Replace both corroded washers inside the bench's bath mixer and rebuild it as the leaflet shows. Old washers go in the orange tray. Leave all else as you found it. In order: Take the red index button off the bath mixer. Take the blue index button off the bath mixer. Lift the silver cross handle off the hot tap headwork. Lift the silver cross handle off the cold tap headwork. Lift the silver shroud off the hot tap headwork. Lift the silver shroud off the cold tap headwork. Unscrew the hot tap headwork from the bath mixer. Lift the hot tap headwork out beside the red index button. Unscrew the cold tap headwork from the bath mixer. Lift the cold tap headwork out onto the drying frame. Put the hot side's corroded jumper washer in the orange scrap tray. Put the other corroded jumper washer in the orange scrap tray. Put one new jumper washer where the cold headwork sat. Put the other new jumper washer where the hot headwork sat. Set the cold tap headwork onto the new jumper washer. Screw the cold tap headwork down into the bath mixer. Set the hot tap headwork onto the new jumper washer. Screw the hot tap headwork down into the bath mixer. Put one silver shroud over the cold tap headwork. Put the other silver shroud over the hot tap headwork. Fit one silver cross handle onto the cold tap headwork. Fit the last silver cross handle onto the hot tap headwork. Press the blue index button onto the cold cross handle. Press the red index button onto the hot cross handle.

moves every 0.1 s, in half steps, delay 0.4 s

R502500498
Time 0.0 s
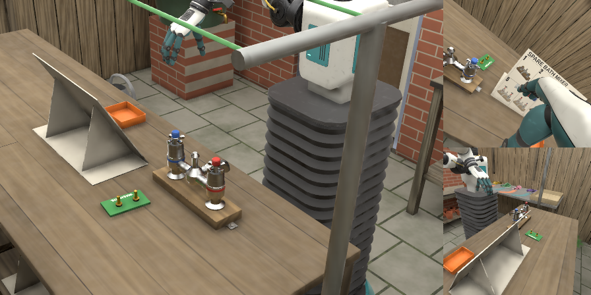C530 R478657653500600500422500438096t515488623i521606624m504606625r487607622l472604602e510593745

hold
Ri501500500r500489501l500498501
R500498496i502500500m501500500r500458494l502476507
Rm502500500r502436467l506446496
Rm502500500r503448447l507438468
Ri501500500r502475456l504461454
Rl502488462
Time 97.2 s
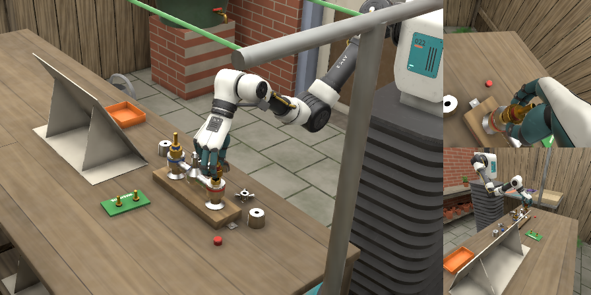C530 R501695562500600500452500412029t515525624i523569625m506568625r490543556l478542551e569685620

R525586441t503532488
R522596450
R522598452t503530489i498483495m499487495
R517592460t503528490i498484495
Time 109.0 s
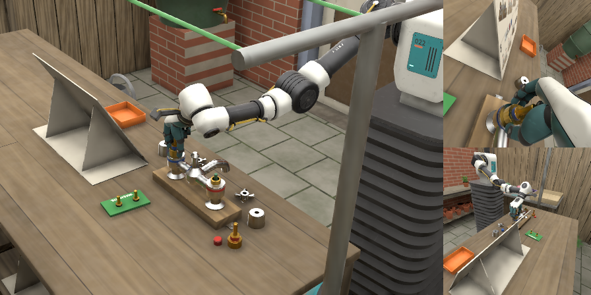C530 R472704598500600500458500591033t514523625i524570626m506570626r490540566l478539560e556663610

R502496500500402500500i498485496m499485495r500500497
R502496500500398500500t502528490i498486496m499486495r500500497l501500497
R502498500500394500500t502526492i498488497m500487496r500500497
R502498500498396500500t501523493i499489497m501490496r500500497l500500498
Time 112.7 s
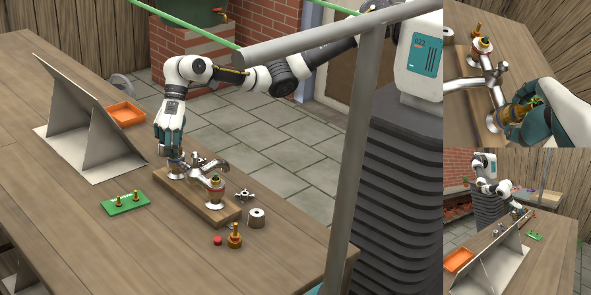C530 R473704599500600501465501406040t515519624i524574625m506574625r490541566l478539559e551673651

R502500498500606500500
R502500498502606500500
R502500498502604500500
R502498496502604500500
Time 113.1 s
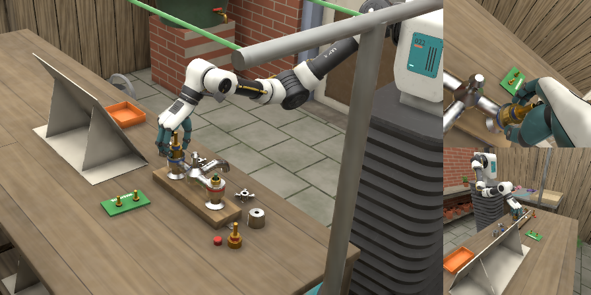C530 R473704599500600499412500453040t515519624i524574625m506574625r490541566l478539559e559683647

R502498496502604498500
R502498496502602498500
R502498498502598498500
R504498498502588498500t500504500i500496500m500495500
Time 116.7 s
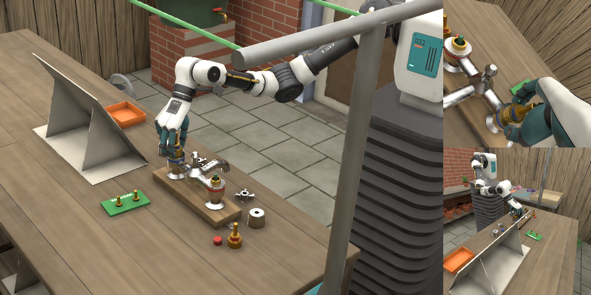C530 R473704599500600501434501424041t515519624i524574625m506575625r490540562l479539555e555679652

R502498498502606500500l500500502
R502498498502606500500
R502498498502604498500
R502498496502602498500l501500501
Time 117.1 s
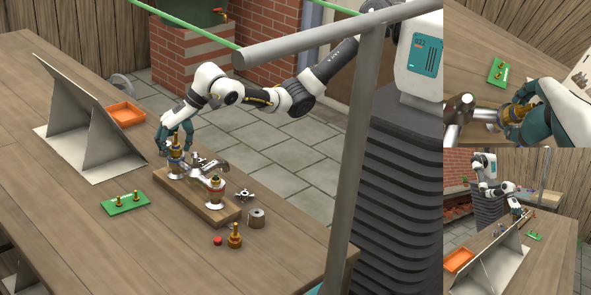C530 R473704599500600499401500489041t515519624i524574625m506575625r490540565l478539557e562685639

R502498496502596500500
R502498498502588500500t500505500i500495500m500495500
R504498500502570498500
R504496500502550498500t500505500i500495500m500495500
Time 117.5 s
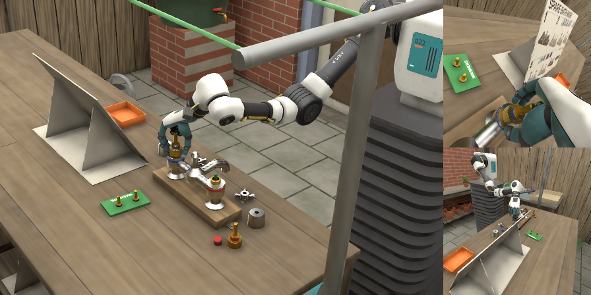C530 R473704599500600499419501559041t515519624i524574625m506575625r490540566l478539559e561678621

R504496498502526500500t500501500i500499500m500499500
Rt501513497i499495499m500494498r500500499l500500499
R504498500t502526492i499488497m500488495r500500497l500500497
Rt503532488i498484495m500484493
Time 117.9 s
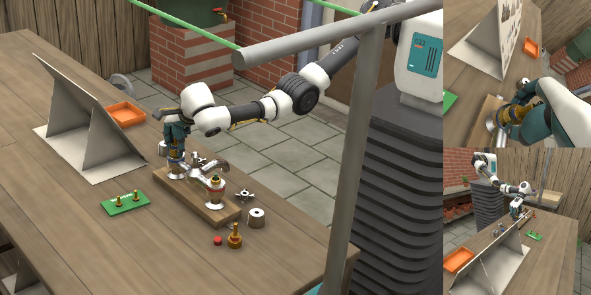C530 R473704599500600500459500591033t515522625i524570625m506571626r490540566l479539559e556663610

Rt503529490r500500497
Rm499485495r500500497l501501498
Rt502526491i498485496m499486495l501501498
R502496500t502525492i498487497m500488496r500500497l501501498
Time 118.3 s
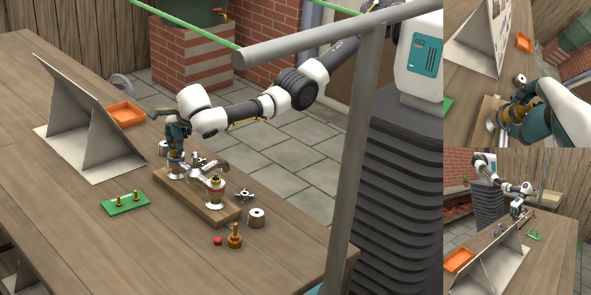C530 R473704598500600500463499593028t515526624i524569625m506569625r491540563l479539557e555662609

R502496502t502522493i498488497m500489496r499500497l500500498
Rt501519495i498490498m500490497l500500498
Rt501517496i499491498m500492498r500501497l500500498
Rt501516496i499492498r500501498
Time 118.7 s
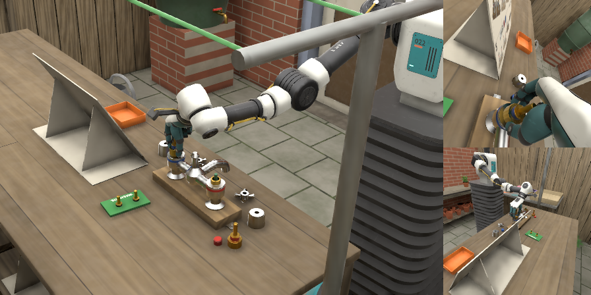C530 R473704598500600500463500593028t515525624i524569625m506569625r491540560l479540554e555662609

R502496500t501514497i499494498m500494498l500501499
R502496500500486500500t501513497m500495498r499501499l500501499
R502496500500468500500i499495499
R502498500500444500500t501514497i499494499m500494498r500502499l500501499
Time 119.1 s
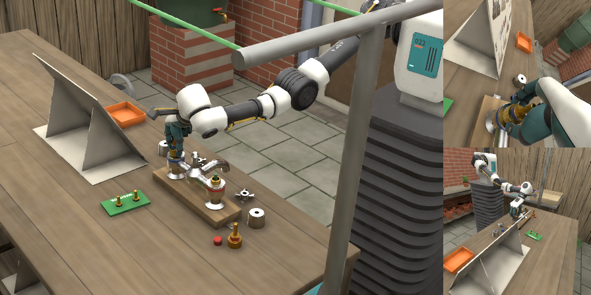C530 R473704599500600500463500593029t515524624i524568625m506569625r490541557l479540552e555662609

R502498500500424500500t501517496i499492499m500493498
R502498500498410500500i499492498
R502498502498402500500
R502498502500396500500t500515496i499493498
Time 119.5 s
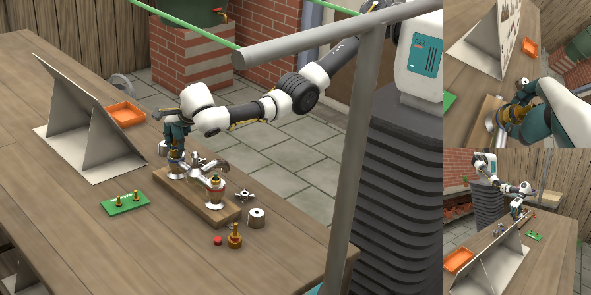C530 R472704599500600500444500583030t516524624i524569625m506569625r490542556l478542551e558669613

R502498500500394502500
R502498500500396502500t499514496i499494498m501495498
R502498500498396500500t499515496
R502498500498394500500t499517496i499493498m500494498
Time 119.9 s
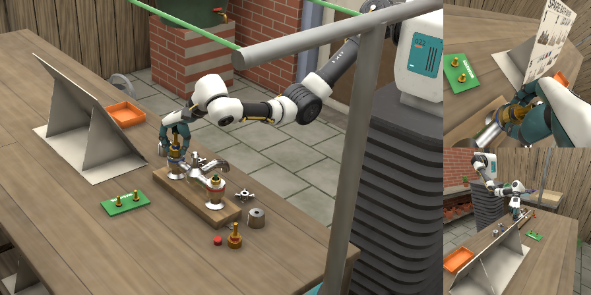C530 R472704599501600500404501528029t516524624i524568625m506568625r490543556l478542551e563682628

R502496500498394500500t499521495i499490498m500491497
R502496500498394500500t500523493i499489497m500490496
R502498500498398498500
R502498500498404498500t500519495m500490497
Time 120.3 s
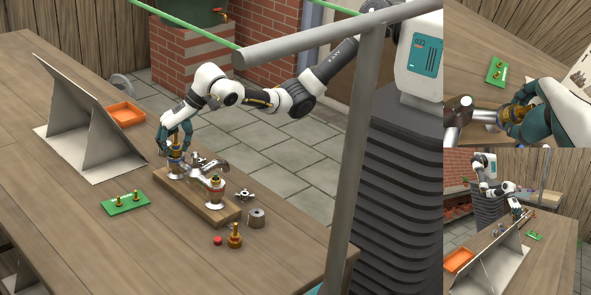C530 R472704599500600501411500455030t516524624i524569625m506569625r490543556l478542551e559683646

R502496500498410500500t499518495i498490498m500491497
R502496500498416500500t499516496i498491498m500492497
R502498500500428498500t500507498i499496499m500496499
R502496500500442498500t500499500i501500500m500501500
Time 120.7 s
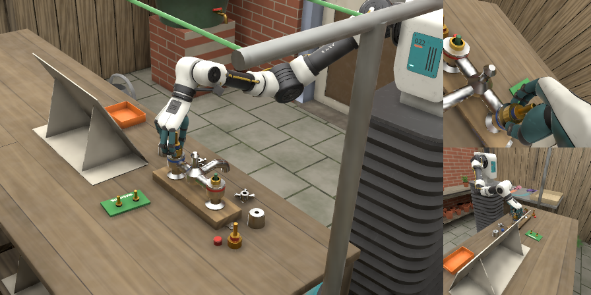C530 R472704599500600501463501407029t516525624i524569625m506569625r490543556l478542551e551674651

R504496500500478500500t500497500i500502500m500502500
R504498500500516500500t500496500i500504500m500504500
R504498500500550500500
R504498500500570500500
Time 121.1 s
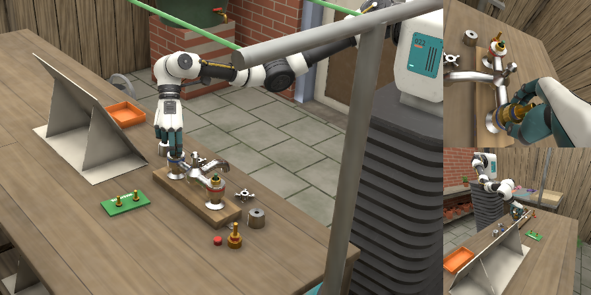C530 R472704599500600500514500401031t516525624i524570625m506570625r490543556l478542551e543659639

R506498499498578500500t500499500
R504500498498588500500t499499500r500499502l500499501
R502500498500596500500r500498506l501498505
R504500496500602500500t499499500i499500500r500499505l500498504
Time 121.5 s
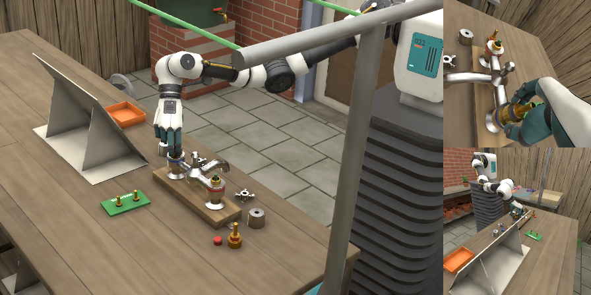C530 R472703599500600501487501401038t516521624i525574625m506574625r490543556l478542551e547668647

R502498496500602500500r500499503l501498504
R502498498500604500500r500500502l500499504
R502500498502606500500l501499504
R502500498502606500500r500500502l500500503
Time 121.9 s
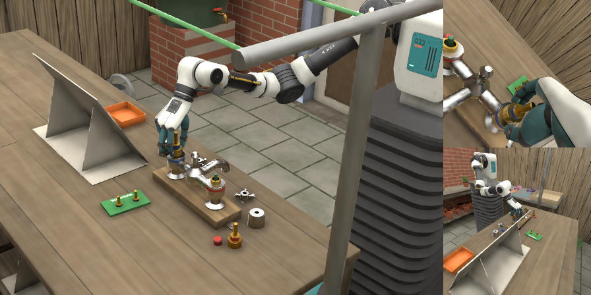C530 R473703599500600500428500431039t515520624i524574625m506574625r490541560l479540554e556680651

R502500496502606500500r500500502
R502500496502606500500
R502498496502604498500r500500502
R504498496502598498500
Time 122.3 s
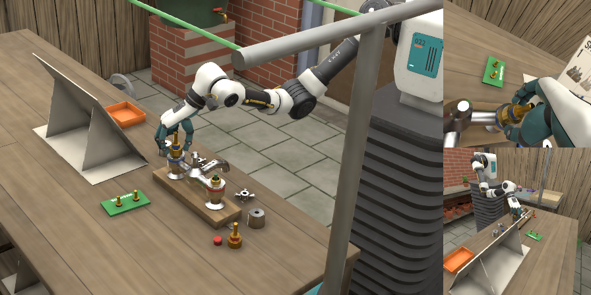C530 R472703599500600499400500498039t515520624i524574625m506574625r490541563l479539559e562685637

R504498498502592498500t500502500i500498500m500497500r500499502
R504498498502580498500t500505500i500495500m500495500
R502496498502562500500m500495500
R504496498502524500500t500499500i500495500m500496500
